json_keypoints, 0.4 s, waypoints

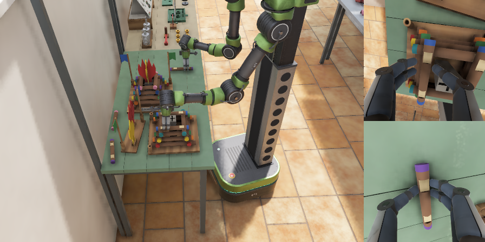R 294 -489 839, 6 19 -98, 27 94 20, 18, tips 0 -18 144, 12 17 146, -12 17 146. L 607 161 971, 11 8 -99, -21 -97 -10, 30, tips 0 24 146, 12 -23 147, -12 -23 147. Base. Camera 822 1360 2203, -18 -69 -71, -96 29 -4
{"right": {"points": [287.0, -511.1, 957.0, 288.6, -506.6, 835.5, 299.1, -470.6, 843.0], "thumb": [0.0, -18.1, 144.3], "index": [11.5, 17.3, 146.4], "middle": [-11.5, 17.1, 146.3]}, "left": {"points": [594.4, 151.3, 1090.1, 601.9, 136.1, 968.7, 612.7, 185.0, 973.7], "thumb": [0.0, 24.4, 145.7], "index": [11.5, -22.9, 146.7], "middle": [-11.5, -23.1, 146.7]}, "base": [0.0, 0.0, 0.000]}

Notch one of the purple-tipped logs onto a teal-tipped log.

{"right": {"points": [287.6, -510.9, 969.9, 291.2, -499.1, 850.0, 297.6, -477.0, 854.6], "thumb": [0.0, 2.6, 135.1], "index": [11.5, -0.2, 139.6], "middle": [-11.5, -1.2, 138.9]}, "left": {"points": [631.5, 203.3, 1167.9, 635.4, 182.8, 1047.1, 634.9, 232.8, 1049.0], "thumb": [0.0, 24.0, 145.9], "index": [11.5, -23.0, 146.7], "middle": [-11.5, -23.4, 146.7]}, "base": [-0.1, 0.1, 0.000]}
